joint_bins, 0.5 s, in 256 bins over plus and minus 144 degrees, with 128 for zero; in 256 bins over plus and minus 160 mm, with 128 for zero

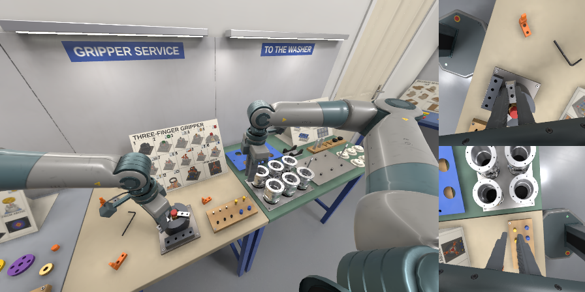R joints 107 63 -100 129 -81 89 -11, 463 -317 160, 0 0 -100, -97 25 0, 22. L joints 100 22 -104 124 -91 74 41, 457 32 84, 3 -4 -100, 86 50 0, 16. Torso joints 665. Base. Camera 136 -38 588, 75 -34 -57, -41 -91 0

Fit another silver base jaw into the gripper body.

128 128 128 128 128 128 128 43 128 127 128 127 128 128 128 0 128 128 128 128
